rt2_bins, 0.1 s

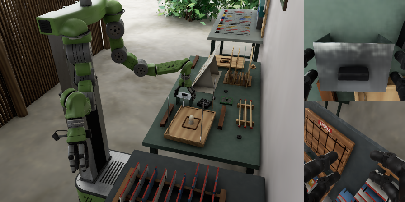R 328 -665 352, 27 -50 -82, -38 73 -57, 46, tips 18 -31 146, 18 31 147, -18 31 147, -18 -31 147. L 484 385 70, 0 0 -100, 99 -13 0, 118, tips 19 67 146, 18 -67 147, -18 -67 147, -18 67 147. Base. Camera 846 -1237 1085, -30 79 -54, 94 33 -4

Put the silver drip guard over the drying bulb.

0 128 128 128 128 128 128 162 128 128 128 128 128 128 128 128 128 128 128 128 128 128 128 128 128 128 28 128 126 128 128 130 128 128 130 128 128 126 128 128 128 128
